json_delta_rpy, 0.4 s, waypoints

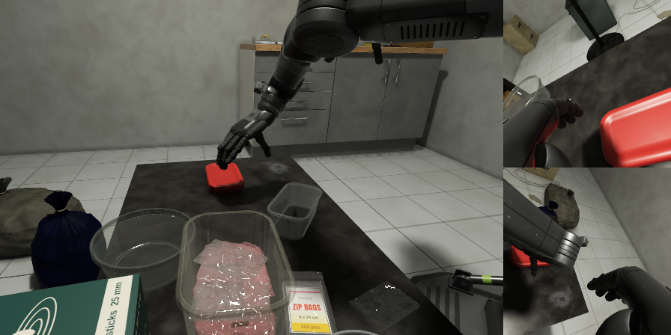R 466 -53 848, 0 0 -100, 100 0 0, 96, tips 15 -12 123, 21 106 124, 4 106 125, -13 107 122, -28 104 102. L 668 103 593, 2 0 -100, -48 -88 -1, 96, tips 15 26 115, 21 -115 119, 4 -115 121, -12 -115 117, -28 -112 97. Camera 272 701 875, 49 -78 -39, -84 -54 2

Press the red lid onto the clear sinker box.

{"right": {"position": {"x": 0.2, "y": 0.3, "z": 0.3}}, "left": {"position": {"x": 81.7, "y": -17.9, "z": -21.6}, "rotation": {"roll": -0.3, "pitch": -5.9, "yaw": -16.3}, "thumb": {"thumb_x": 0.0, "thumb_y": -4.4, "thumb_z": 1.9}, "index": {"index_x": 1.0, "index_y": 0.5, "index_z": 0.4}, "middle": {"middle_x": 0.0, "middle_y": 0.2, "middle_z": 0.1}, "ring": {"ring_x": 0.0, "ring_y": 0.1, "ring_z": 0.1}, "little": {"little_x": 0.3, "little_y": -0.9, "little_z": -0.6}}}
